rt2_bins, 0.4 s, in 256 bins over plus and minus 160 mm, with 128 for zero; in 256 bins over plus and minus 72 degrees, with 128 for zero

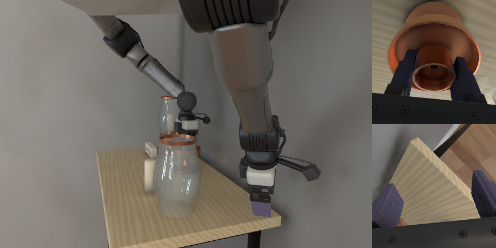R 35 -301 92, 39 -16 -91, -89 18 -42, 94. L 416 -53 99, 0 0 -100, -82 -57 0, 47. Base. Camera -573 -208 351, 97 16 -16, 16 -99 2

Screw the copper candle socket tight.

0 128 128 128 128 128 128 0 128 128 128 128 128 115 100 128 128 128
